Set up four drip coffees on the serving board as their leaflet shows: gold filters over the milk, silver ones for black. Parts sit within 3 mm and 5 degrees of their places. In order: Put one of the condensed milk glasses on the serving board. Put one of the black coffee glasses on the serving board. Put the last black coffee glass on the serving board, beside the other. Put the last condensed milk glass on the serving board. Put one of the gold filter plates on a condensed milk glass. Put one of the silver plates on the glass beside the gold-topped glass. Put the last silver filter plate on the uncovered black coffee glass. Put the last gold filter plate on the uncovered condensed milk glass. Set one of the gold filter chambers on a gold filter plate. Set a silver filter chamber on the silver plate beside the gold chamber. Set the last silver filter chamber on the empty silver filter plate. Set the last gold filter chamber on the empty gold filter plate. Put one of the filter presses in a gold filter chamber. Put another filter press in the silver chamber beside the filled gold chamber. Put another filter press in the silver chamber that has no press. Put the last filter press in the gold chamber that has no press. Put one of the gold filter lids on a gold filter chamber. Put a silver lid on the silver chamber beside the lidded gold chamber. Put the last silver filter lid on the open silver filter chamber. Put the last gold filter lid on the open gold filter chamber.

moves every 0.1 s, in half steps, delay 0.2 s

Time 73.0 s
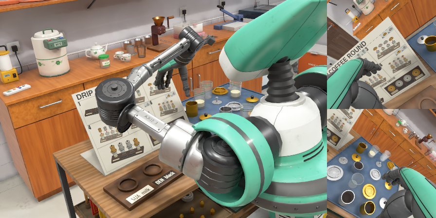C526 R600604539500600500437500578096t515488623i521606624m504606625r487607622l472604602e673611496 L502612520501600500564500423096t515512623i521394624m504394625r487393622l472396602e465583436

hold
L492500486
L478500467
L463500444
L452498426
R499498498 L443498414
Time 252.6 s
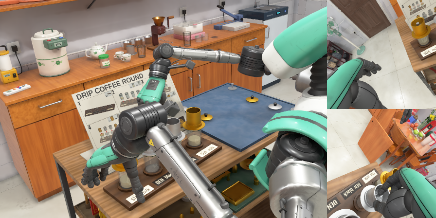C526 R488623486499600501459501409005t516533624i516562625m507544568r490541561l479540555e572594529 L468612390500600500580500440096t515512623i521394624m504394625r487393622l472396602e536607323

R595498558t500498500i500502500m500500502r500500502e588510561
R595498558m500500502l500500502
R596498560m500500502r500499501
R596500560m500500502r500499501l500499501
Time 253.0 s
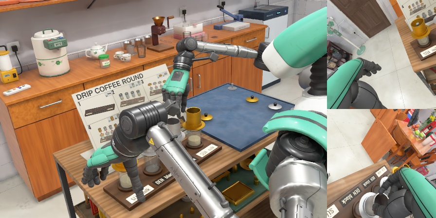C526 R508622498499600501459500409012t515528624i515566625m507544571r490541564l478540558e590596544 L468612390500600500580500440096t515512623i521394624m504394625r487393622l472396602e536607323

R596500560r500499501e594512530
R594500561m500500502e598506522
R594500561r500500501e596506515
R596500560e598510508
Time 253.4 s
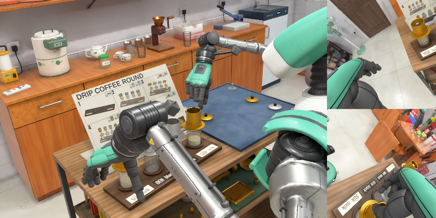C526 R527622511499600501459500409013t515527624i515567625m507544573r490540565l478539559e610598552 L468612390500600500580500440096t515512623i521394624m504394625r487393622l472396602e536607323

R596502560e600510501
R596500560e596506494
R594500561e590502487
R594500561
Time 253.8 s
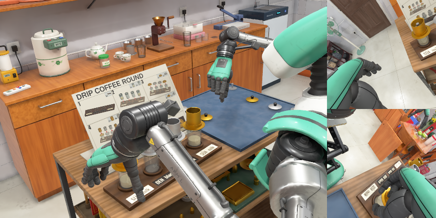C526 R547623523499600501459500409013t515527624i515567625m507544574r490540566l478539559e631600554 L468612390500600500580500440096t515512623i521394624m504394625r487393622l472396602e536607323

R596500560
R596500560
R594498561499500498500
R594500561
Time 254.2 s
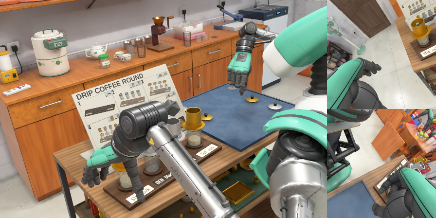C526 R567622536499600501459500409013t515527624i515567625m507544574r490540566l478539559e650601550 L468612390500600500580500440096t515512623i521394624m504394625r487393622l472396602e537606323

R594500561
R596500560
R596500560e546502471
R596502562499500498500e538506473
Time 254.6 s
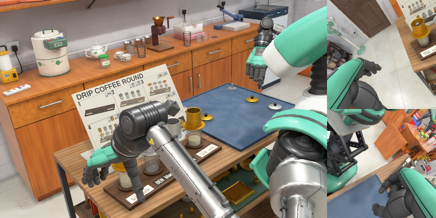C526 R586622548499600501458500409013t515527624i515567625m507544574r490540566l478539559e665601543 L468612390500600500580500440096t515512623i521394624m504394625r487393622l472396602e537606323

R595504563
R594508561
R593516559
R591530558
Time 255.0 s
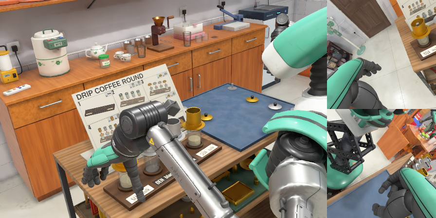C526 R606623561499600500458499409013t515527624i515567625m507544574r490540566l478539559e674601536 L468612390500600500580500440096t515512623i521394624m504394625r487393622l472396602e536607323

R587544557
R576560549e516490483
R566574542
R548582530
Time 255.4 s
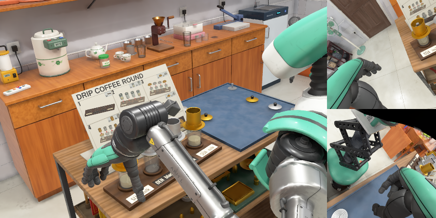C526 R624630572499600500458499409013t515527624i515567625m507544574r490540566l478539559e679601532 L468612390500600500580500440096t515512623i521394624m504394625r487393622l472396602e536607323

R530582519
R515570510
R507554504
R502530501
